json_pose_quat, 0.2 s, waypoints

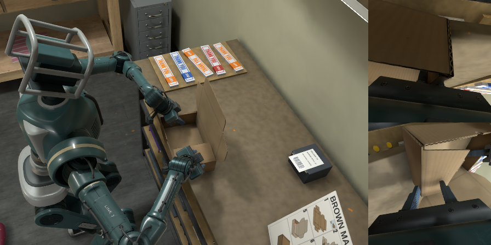R 465 -218 910, 55 46 -69, -21 88 42, 50. L 496 28 847, 56 -5 -82, 11 99 1, 9. Base. Camera 89 -892 2039, 27 58 -77, 93 -36 5
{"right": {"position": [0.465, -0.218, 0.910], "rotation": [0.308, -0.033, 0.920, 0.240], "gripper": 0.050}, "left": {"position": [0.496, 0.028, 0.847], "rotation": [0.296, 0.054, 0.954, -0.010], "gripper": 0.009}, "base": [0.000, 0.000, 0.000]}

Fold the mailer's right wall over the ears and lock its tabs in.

{"right": {"position": [0.471, -0.213, 0.894], "rotation": [0.307, -0.012, 0.935, 0.176], "gripper": 0.041}, "left": {"position": [0.497, 0.028, 0.843], "rotation": [0.299, 0.052, 0.953, -0.006], "gripper": 0.005}}
